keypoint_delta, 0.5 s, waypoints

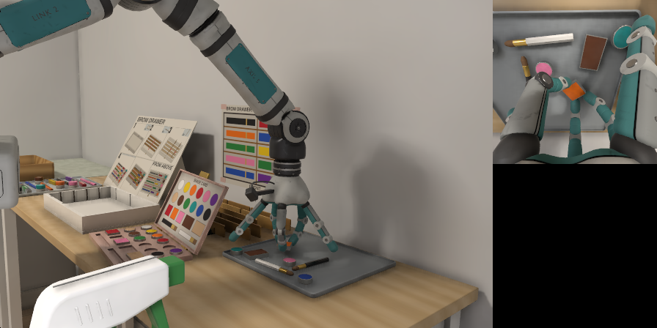R 90 313 948, 0 100 0, 26 0 97, 31, tips 0 -23 146, 108 -35 134, 14 19 146, -13 19 146, -107 -35 134. Base. Camera 347, 0 15 99, 100 -2 0

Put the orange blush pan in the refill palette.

R420470429522500516478500488t500506498i491503506m498496498r502496498l508503506 B500500500
